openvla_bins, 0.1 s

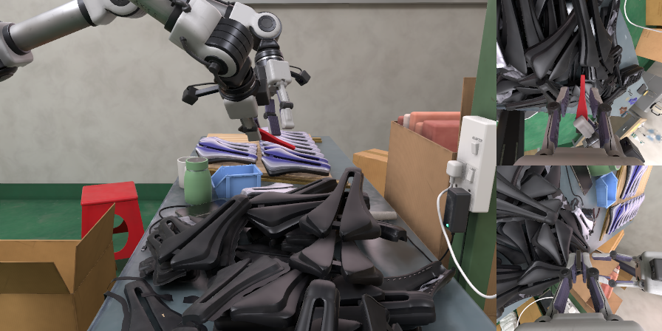R 11 -68 805, 21 51 83, 3 -86 52, 7. L 68 -84 857, 15 97 -20, 51 -25 -82, 36. Camera 453, 0 -96 -28

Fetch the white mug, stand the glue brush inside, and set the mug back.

128 128 128 128 128 128 3 119 128 143 131 139 122 95
